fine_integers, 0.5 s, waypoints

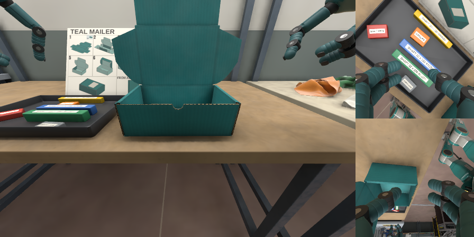R 443 -243 970, -12 56 -82, -98 -22 0, 40, tips 0 -29 146, 12 28 146, -12 28 147. L 486 348 965, 27 11 -96, 62 -78 9, 40, tips 0 29 146, 12 -28 146, -12 -28 146. Base. Head 0 28. Camera 190 0 964, 88 0 -47, 0 -100 0
44282,-24330,97012,-20915,16772,6569,3995,0,-2914,14557,1151,2790,14617,-1152,2794,14652,48586,34752,96452,-29161,-10503,-4628,3991,0,2894,14557,1152,-2814,14635,-1151,-2800,14640,0,0,0,-2,4896

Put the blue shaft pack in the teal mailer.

44301,-24333,97008,-20914,16771,6572,4045,0,-2968,14532,1151,2800,14611,-1151,2893,14626,50482,33676,93299,-25898,-17650,-2081,4282,0,2984,14556,1151,-2914,14635,-1151,-2962,14641,-9,-18,0,-9,4895
